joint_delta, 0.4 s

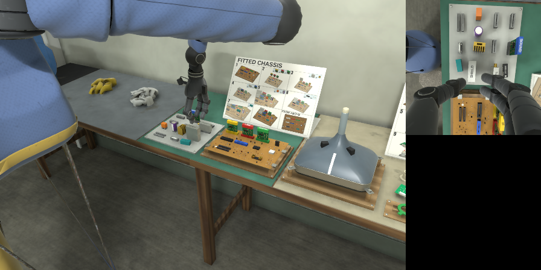R joints 77 23 -99 95 -73 -11 153, 714 9 887, -1 9 -100, 99 14 0, 30, tips 0 -27 177, 15 26 179, -15 25 178. Torso joints 866. Base. Camera -98 -829 1520, 60 60 -53, 67 -74 -6

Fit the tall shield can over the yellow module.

R511450453477492488535501t500500500i500500500m500500500 B500500500
